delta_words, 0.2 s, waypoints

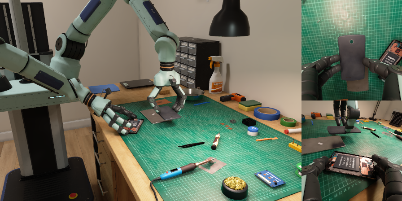R -102 439 1021, 86 50 -13, -11 -7 -99, 132, tips 0 -80 178, 15 68 181, -15 81 178. L 62 396 1048, 0 100 0, -94 0 -35, 59, tips 0 40 169, 15 -41 171, -15 -41 171. Camera 1214, -1 32 95, 100 2 0

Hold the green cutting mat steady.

R down 2 tipaway 0 close 15t500506501i500500500m500489503 L left 26 down 3 near 22 cw 15 close 15t500489496i500508498m500508498
